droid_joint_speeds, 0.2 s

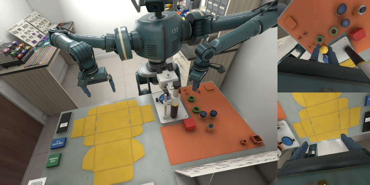R joints 1 109 15 123 -65 93 -144, 320 -358 246, 0 0 -100, 0 -100 0, 110. L joints 116 39 -112 131 -78 74 127, 321 123 140, 1 0 -100, 64 -76 0, 26. Torso joints 403. Base. Camera 775 -187 667, -69 0 -73, 15 98 -14

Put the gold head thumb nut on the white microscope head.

[0.00, 0.00, 0.00, -0.01, 0.01, 0.01, -0.01, 0.00, 0.36, -0.52, 0.47, -0.44, 0.72, 0.24, 0.49, 1.00, -0.005, 0.000, 0.000, 0.00]
